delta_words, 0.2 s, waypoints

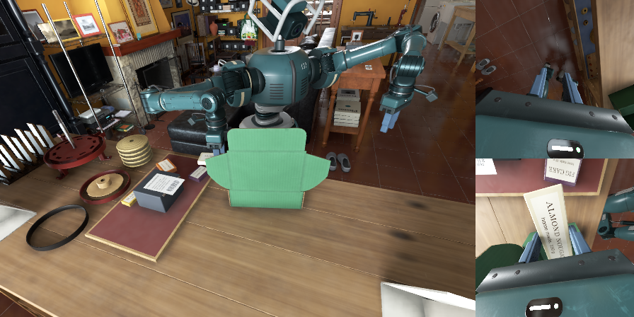R -90 470 651, -1 100 -1, 14 1 99, 54. L 509 436 741, 0 100 1, -81 0 -58, 32. Base. Camera 1450, -4 59 81, 100 6 0

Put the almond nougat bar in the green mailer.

R right 72 down 1 near 16 tipaway 1 ccw 2 tipright 1 close 2 L right 0 tipaway 0 B500500500
